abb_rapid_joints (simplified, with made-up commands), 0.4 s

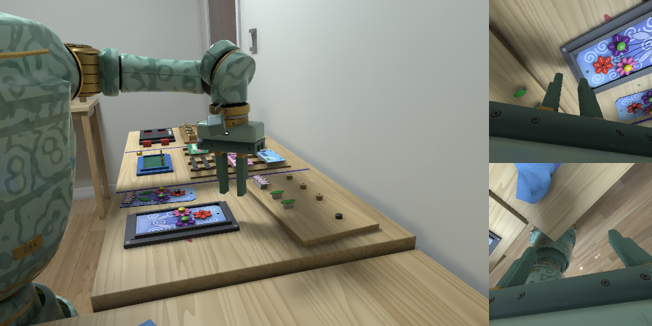R joints 162 59 -121 128 158 -109 96, 385 -256 1025, 0 0 -100, 0 -100 0, 110. L joints 96 40 -79 111 126 -120 14, 493 157 866, 0 -1 -100, -99 12 0, 25. Torso joints 198. Base. Camera 702 -398 1103, -30 90 -31, 95 30 -3
T_ROB_R: MoveAbsJ [162.1,59.0,-121.2,128.4,158.1,-109.1,96.3], v10, fine, tool0;
T_ROB_R: g_MoveTo 110.0;
T_ROB_L: MoveAbsJ [96.2,39.6,-79.1,110.8,126.4,-119.5,14.0], v10, fine, tool0;
T_ROB_L: g_MoveTo 24.6;
Set_torso [197.9];
Set_base [0.0,0.0,0.0];

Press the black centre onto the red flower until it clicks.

T_ROB_R: MoveAbsJ [162.0,59.1,-121.2,128.3,158.0,-109.0,96.3], v10, fine, tool0;
T_ROB_L: MoveAbsJ [95.7,31.6,-75.3,85.1,123.2,-122.2,-1.4], v300, fine, tool0;
Set_base [0.1,0.1,0.0];
